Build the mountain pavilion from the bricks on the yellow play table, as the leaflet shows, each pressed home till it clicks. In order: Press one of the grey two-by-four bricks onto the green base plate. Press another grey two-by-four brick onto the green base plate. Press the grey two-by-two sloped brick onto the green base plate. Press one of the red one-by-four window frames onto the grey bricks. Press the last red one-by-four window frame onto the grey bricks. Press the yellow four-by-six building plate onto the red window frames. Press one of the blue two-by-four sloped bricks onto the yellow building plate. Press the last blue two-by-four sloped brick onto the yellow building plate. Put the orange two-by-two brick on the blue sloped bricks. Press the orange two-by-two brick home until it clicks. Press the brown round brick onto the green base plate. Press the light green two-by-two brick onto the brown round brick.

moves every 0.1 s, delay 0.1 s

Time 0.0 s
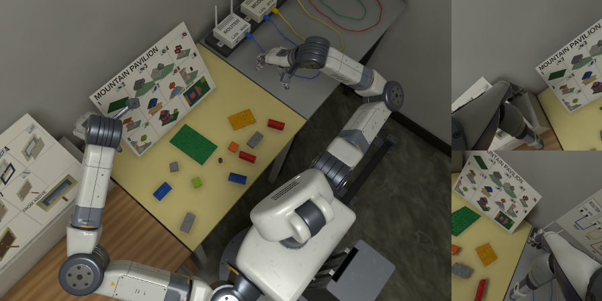C567 R539748421500600500424500565096t515488623i521606624m504606625r487607622l472604602e626746401 L415730357500600500576500435096t515512623i521394624m504394625r487393622l472396602e421718267

hold
B500497501
B500490502
B500480504
B500469505
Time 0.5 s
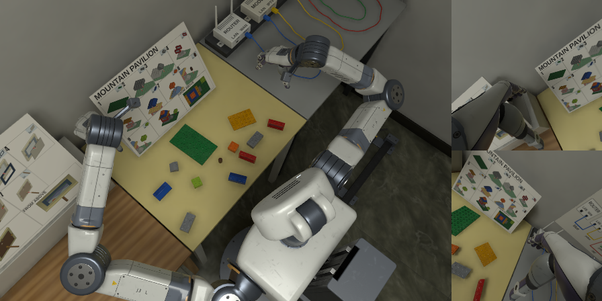C567 R539748422500600500424500564096t515488623i521606624m504606625r487607622l472604602e627746402 L416730357500600500576500435096t515512623i521394624m504394625r487393622l472396602e422718268

B500459507
B500452509
B499445511
B498440512
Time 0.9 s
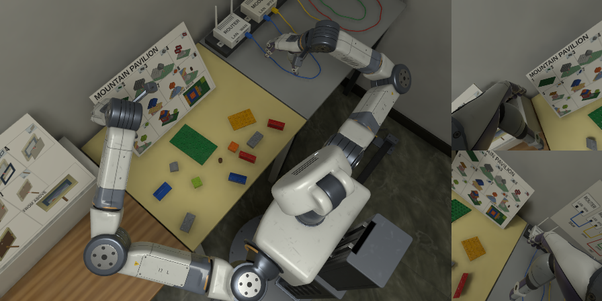C567 R549748437500600500422500563096t515488623i521606624m504606625r487607622l472604602e635746416 L426730369500600500578500437096t515512623i521394624m504394625r487393622l472396602e433718278

B498435512
B498433512
B497432513
B496433513
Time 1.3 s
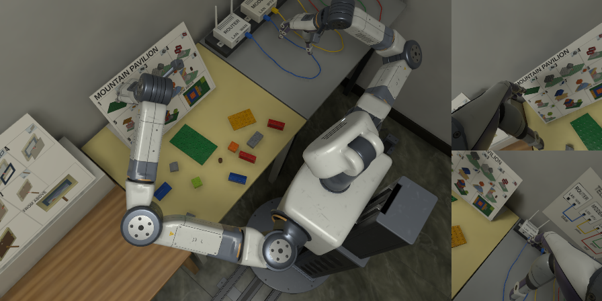C567 R560748455500600500420500560096t515488623i521606624m504606625r487607622l472604602e649746440 L440730383500600500580500440096t515512623i521394624m504394625r487393622l472396602e451718294

B495436512
B495440511
B496445511
B496452509
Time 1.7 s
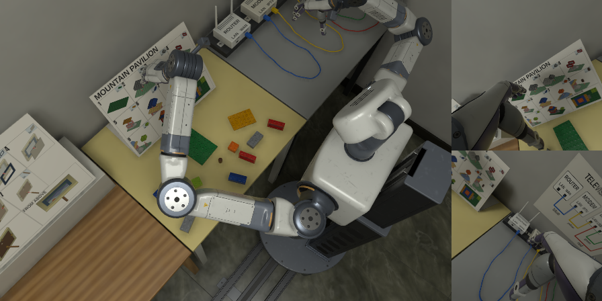C567 R575748478500600500418500557096t515488623i521606624m504606625r487607622l472604602e662746464 L458729402500600500582500443096t515512623i521394624m504394625r487393622l472396602e470718311

B495461507
B496469506
B498478505
B499488502
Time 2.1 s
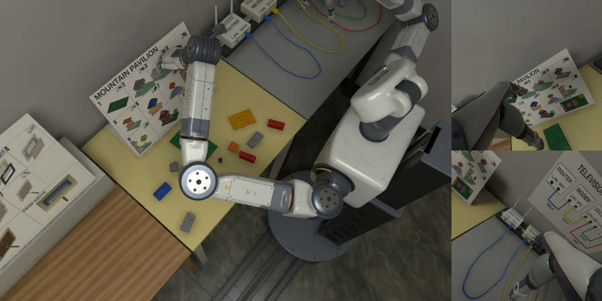C567 R583748490500600500416500555096t515488623i521606624m504606625r487607622l472604602e671746479 L468729411500600500584500445096t515512623i521394624m504394625r487393622l472396602e483718321

hold
hold
hold
hold
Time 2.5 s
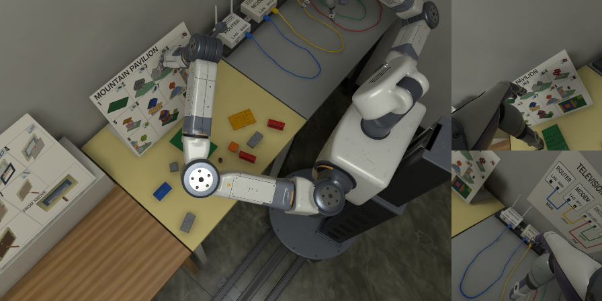C567 R583748491500600500416500555096t515488623i521606624m504606625r487607622l472604602e672746482 L468730412500600500584500445096t515512623i521394624m504394625r487393622l472396602e485718323

hold
hold
hold
hold
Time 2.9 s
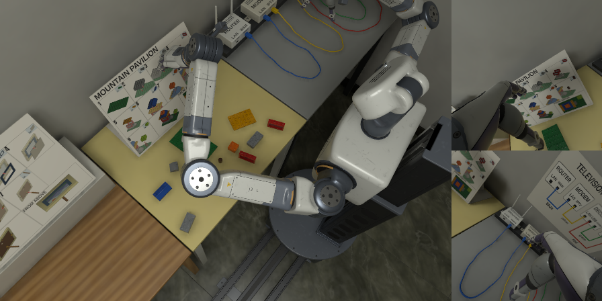C567 R583748491500600500416500555096t515488623i521606624m504606625r487607622l472604602e672746482 L468730412500600500584500445096t515512623i521394624m504394625r487393622l472396602e485718323

hold
Li501500500r500508501l500501501
Li502500500m501500500r500538496l502520507
Li502500500m502500500r502562471l505552498
Lr502552450l507562471
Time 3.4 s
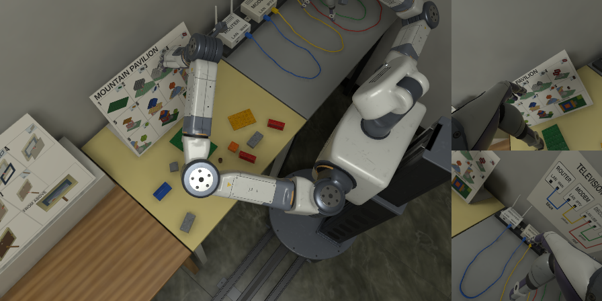C567 R583748491500600500416500555096t515488623i521606624m504606625r487607622l472604602e672746482 L468730412500600500584500445096t515512623i522395624m504394625r487408623l472402605e485718323

Lr503524452l505539452
Ll501512463
Ll500499484
Ll501500498
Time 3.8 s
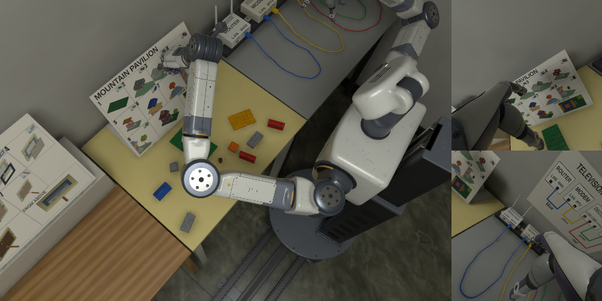C567 R583748491500600500416500555096t515488623i521606624m504606625r487607622l472604602e672746482 L468730412500600500584500445096t515512623i523394624m506394625r490460568l478462564e485718323

L500504500t500489501i500508501m500512500l501499498
L501510500500501500500
L506520498500505500500t500493501i501507501m500505500
L514531495500511500500i501501500m500501500
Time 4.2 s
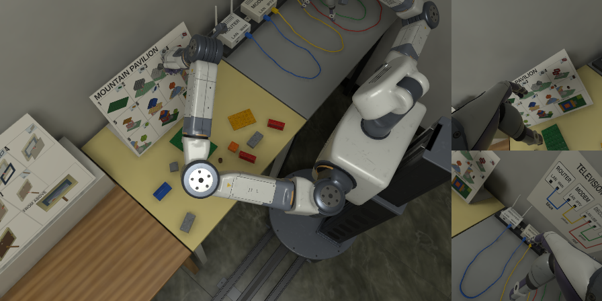C567 R583748491500600500416500555096t515488623i521606624m504606625r487607622l472604602e672746482 L468731412500600500584500445091t515506624i523400625m506401625r490460567l479461561e484719323

L523537491500518500500t500494501i500504500m500503500r500500499l500500499
L530538488500524500500t500499500i500502500m500502500
L535534487500528500500t500494500i500502500m500503500
L539532487500530499500t500502499m500499500e499523472
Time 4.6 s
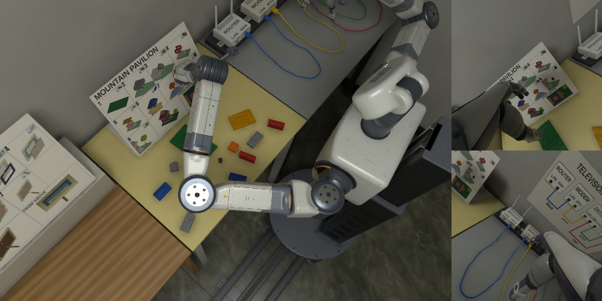C567 R583748491500600500416500555096t515488623i521606624m504606625r487607622l472604602e672746482 L477746409499600500568500427079t515499625i524406626m506406625r490460566l479461559e482729314

L539530486500531499500r500500501e501519475
L539529486500531499500
L539528486500531499500i500499500
L538527486500530499500l500500501
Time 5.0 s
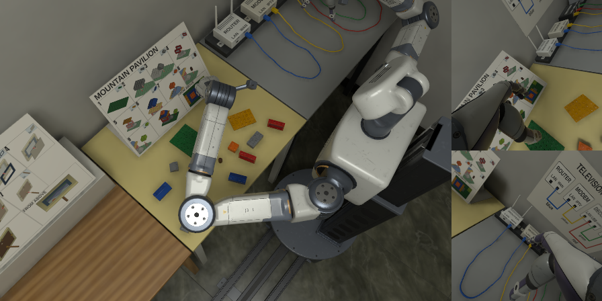C567 R583748491500600500416500555096t515488623i521606624m504606625r487607622l472604602e672746482 L493759403499600500529500404080t515501624i524406626m506405625r490460566l479461559e483738303

L539529486500531499500
L538531487500531499500
L538533487500530500500
L536535487500529500500
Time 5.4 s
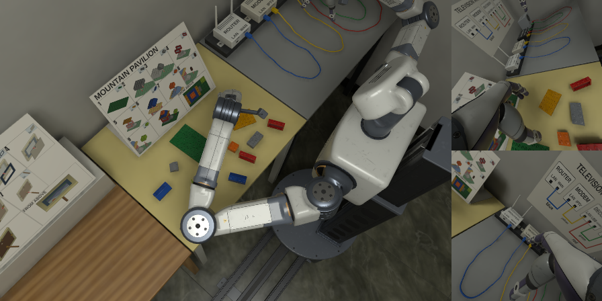C567 R583748491500600500416500555096t515488623i521606624m504606625r487607622l472604602e672746482 L510771398500600500485500401081t515501624i524405626m506405625r490460567l479461560e484746298

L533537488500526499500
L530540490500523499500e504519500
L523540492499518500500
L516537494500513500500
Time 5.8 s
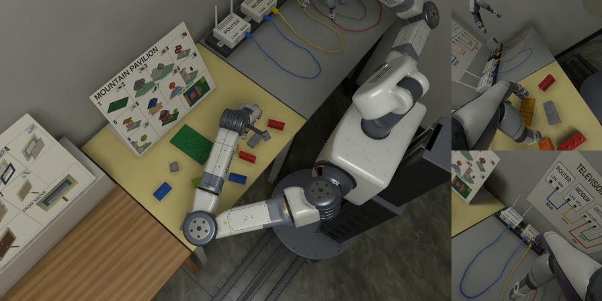C567 R583748491500600500416500555096t515488623i521606624m504606625r487607622l472604602e672746482 L524787393500600500448500414081t515501624i524405626m506405625r490460567l479461560e486755297

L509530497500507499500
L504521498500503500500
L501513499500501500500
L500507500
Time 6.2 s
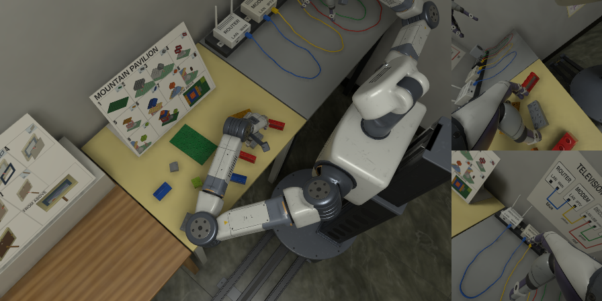C567 R583748491500600500416500555096t515488623i521606624m504606625r487607622l472604602e672746482 L529800391500600500438500422081t515501624i524405626m506405625r490460567l479461560e487761297

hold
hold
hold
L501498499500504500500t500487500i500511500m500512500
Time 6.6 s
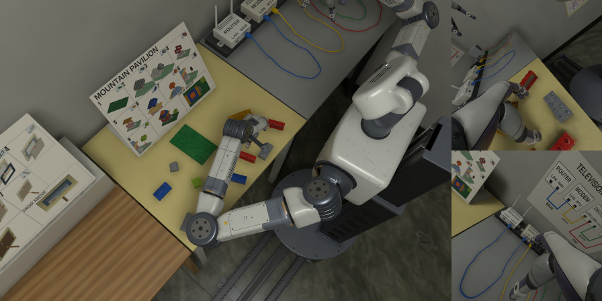C567 R583748491500600500416500555096t515488623i521606624m504606625r487607622l472604602e672746482 L529802391500600500438500422081t515501624i524405626m506405625r490460567l479461560e488762297

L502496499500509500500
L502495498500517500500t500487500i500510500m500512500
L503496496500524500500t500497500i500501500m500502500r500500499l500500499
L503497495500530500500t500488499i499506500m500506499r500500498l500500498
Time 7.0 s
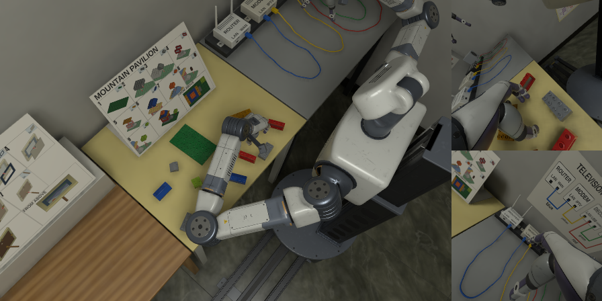C567 R583748491500600500416500555096t515488623i521606624m504606625r487607622l472604602e672746482 L530800391500600500428500431057t515488624i524416626m506417625r490460567l479461560e487762299

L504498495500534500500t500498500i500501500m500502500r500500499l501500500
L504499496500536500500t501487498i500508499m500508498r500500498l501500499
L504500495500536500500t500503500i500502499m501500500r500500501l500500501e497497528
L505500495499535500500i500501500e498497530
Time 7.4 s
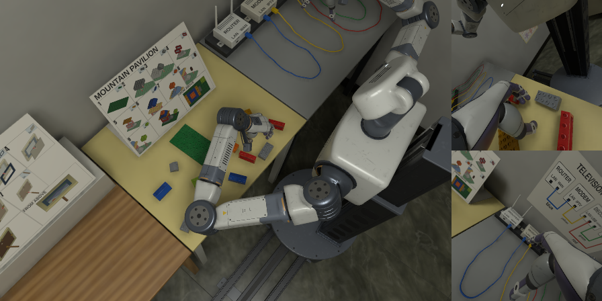C567 R583748491500600500416500555096t515488623i521606624m504606625r487607622l472604602e672746482 L531799389500600501404500472045t515481624i524420625m506422625r490460565l479461559e486763308

L505501495499535500500t499507501e500499531
L504502495500534500500
L503503495500532500500
L504503496500527500500
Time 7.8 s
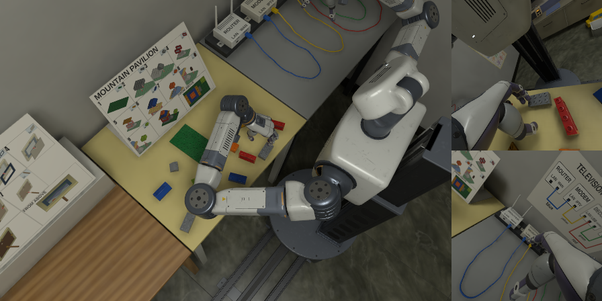C567 R583748491500600500416500555096t515488623i521606624m504606625r487607622l472604602e672746482 L533800387500600500401500517048t515484624i524421625m507421625r490460566l478461560e486762320

L503504497500522501500
L502504498500516501500
L501504499499511500500
L501503499e499495505
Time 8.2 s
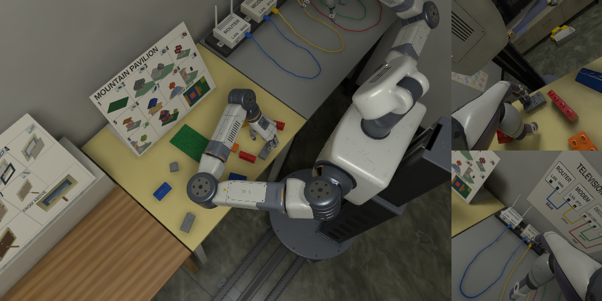C567 R583748491500600500416500555096t515488623i521606624m504606625r487607622l472604602e672746482 L534801385500600500416500554049t515485624i524421625m507421625r490460566l478461560e487763327

L501502499500502500500e498493501
Le498494499
hold
hold
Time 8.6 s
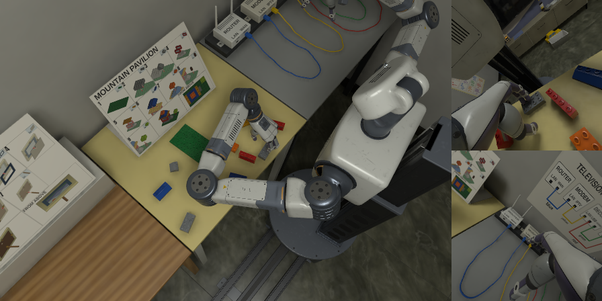C567 R583748491500600500416500555096t515488623i521606624m504606625r487607622l472604602e672746482 L535802385500600500419500558049t515485624i524421625m507421625r490460566l478461560e486761329

L504499495500498500500
L508497490500497500500
L511497487500497500500
L510499488500498500500
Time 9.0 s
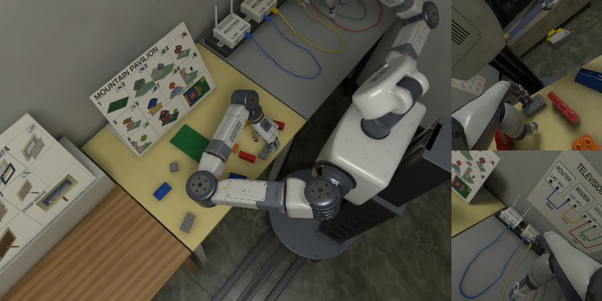C567 R583748491500600500416500555096t515488623i521606624m504606625r487607622l472604602e672746482 L536802383500600500418500557049t515485624i524421625m507421625r490460566l478461560e486761327

L506501493
L502501497
hold
hold
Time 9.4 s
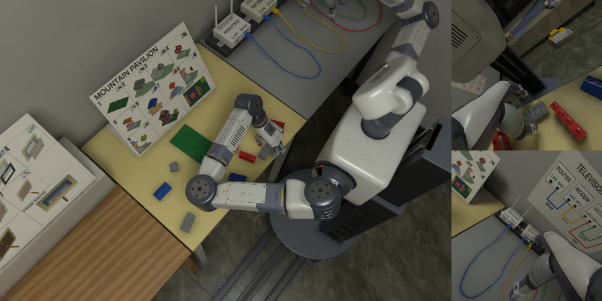C567 R583748491500600500416500555096t515488623i521606624m504606625r487607622l472604602e672746482 L539801379500600500416500555049t515485624i524421625m507421625r490460566l478461560e486761324

hold
L500505500500499500500
L500511500t500494500i500505500m500505500
L500512500
L501510500t500495500i500505500
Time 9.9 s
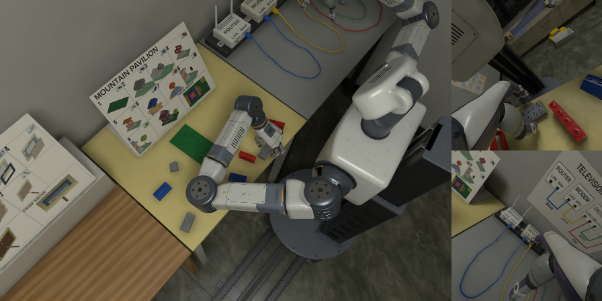C567 R583748491500600500416500555096t515488623i521606624m504606625r487607622l472604602e672746482 L539804379500600500416500554043t515482624i524424625m507424625r490460566l478461560e486762324

L501506500t500496500i500505500m500504500
L500503500t500496500i500505500m500504500
Li500505500m500504500
Lt500496500i500505500m500504500
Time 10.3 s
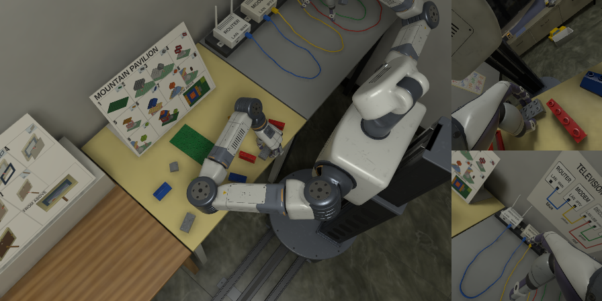C567 R583748491500600500416500555096t515488623i521606624m504606625r487607622l472604602e672746482 L539807379500600500416500554032t515477624i524430625m507429625r490460566l478461560e487764324

Lt500496500i500506500m500504500
Lt500501500i500501500m500504500
Lt500496499i500503499m499501500
Lt501486497i499507498m499504499r500499498l501500498
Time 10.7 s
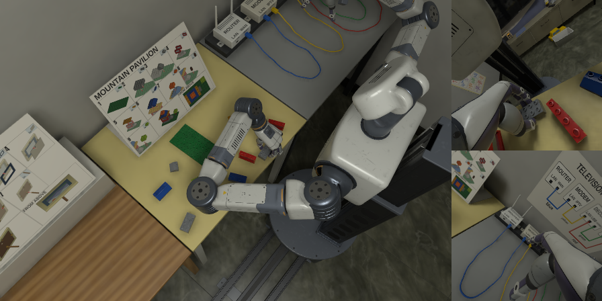C567 R583748491500600500416500555096t515488623i521606624m504606625r487607622l472604602e672746482 L539807379500600500416500554030t515477625i524433626m507433625r490460566l478461560e487764324

Lt502477494i499510497m499507497r500500497
Lt503476493i498512497m500509496l501500497
Lt503476493i498513496m500511496r500500497
Lr500500497l500500498
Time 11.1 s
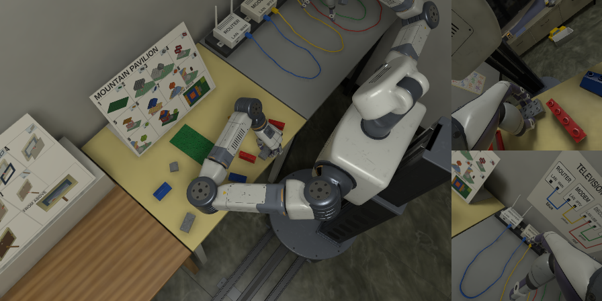C567 R583748491500600500416500555096t515488623i521606624m504606625r487607622l472604602e672746482 L539807379500600500416500554027t515474624i524433626m506433625r490460563l479461557e487764324

L500499500r500500497l500500498
L500493500r500500497l500500498
L499486500500499500500
L496474501500496500500r500499497l500499498
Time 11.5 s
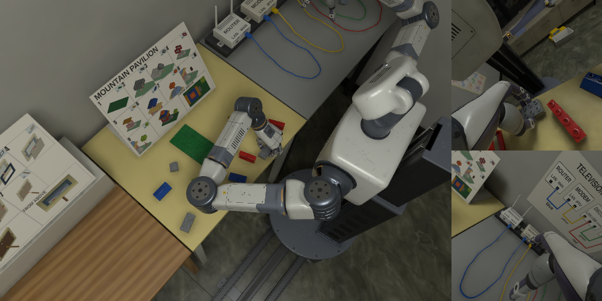C567 R583748491500600500416500555096t515488623i521606624m504606625r487607622l472604602e672746482 L539805379500600500416500554026t515474624i524434625m506433625r491460560l479461554e486763324

L490464501500493500500
L479462502500485500500e493477485
L468468504499476500500r499499499l500499498e493478474
L460478504499471499500e496485468
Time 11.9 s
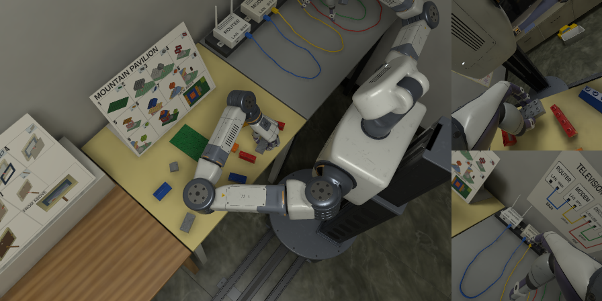C567 R583748491500600500416500555096t515488623i521606624m504606625r487607622l472604602e672746482 L533791380500600500408500539026t515474624i524434625m506433625r491459557l479460553e484756321

L457487504500469499500e498490465
L456496505500468500500r500499499
L457501505500468500500
L457506505500468500500
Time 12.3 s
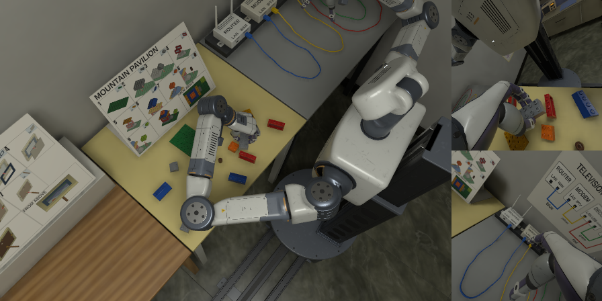C567 R583748491500600500416500555096t515488623i521606624m504606625r487607622l472604602e672746482 L517786381501600500400501500026t515474624i524434625m506433625r490458556l478459551e483752307

L456509505500468501500
L457512505500469500500
L458514504501469500500e505500478
L460517504501471501500
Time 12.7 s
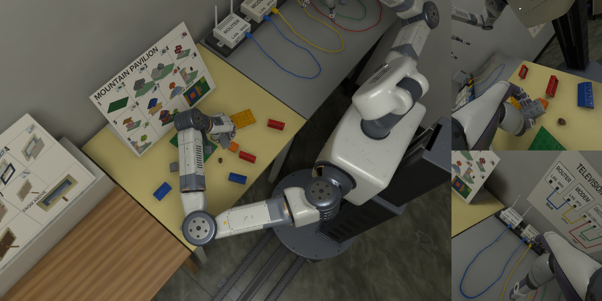C567 R583748491500600500416500555096t515488623i521606624m504606625r487607622l472604602e672746482 L497790383502600500413502451026t515474624i524434625m506433625r490458556l478459551e485752297

L463519504500473501500
L470520503500478500500
L477519502500483500500
L487517502500490501500
